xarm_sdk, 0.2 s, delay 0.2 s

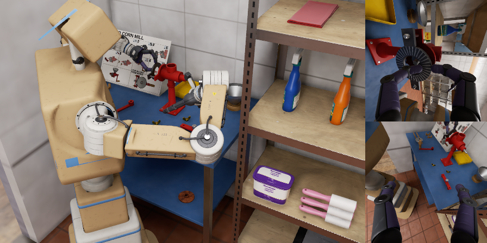R 355 -29 336, -18 76 -63, 96 28 7, 126, tips 0 -74 146, 0 74 147. L 407 503 230, 61 -72 -32, 21 -24 95, 16, tips 0 17 129, 0 -15 131. Base. Camera -43 -1180 1104, 27 78 -57, 94 -34 -2
right.set_servo_cartesian([355.2, -28.7, 336.3, 174.0, -50.7, 111.2])
right.set_gripper_position(850)
right.move_thumb(0.0, -74.4, 146.1)
right.move_index(0.0, 73.6, 146.7)
left.set_servo_cartesian([407.4, 502.9, 230.3, 108.7, 0.3, 40.3])
left.set_gripper_position(106)
left.move_thumb(0.0, 17.5, 129.5)
left.move_index(0.0, -14.8, 131.0)
base.move(0.0, 0.0, 0.0)

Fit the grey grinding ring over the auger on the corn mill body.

right.set_servo_cartesian([355.1, -28.7, 336.4, 173.9, -50.7, 111.3])
left.set_servo_cartesian([396.0, 516.2, 223.9, 103.2, 0.3, 40.3])
left.set_gripper_position(244)
left.move_thumb(0.0, 26.8, 130.0)
left.move_index(0.0, -26.1, 130.3)
base.move(0.0, 0.2, 0.0)
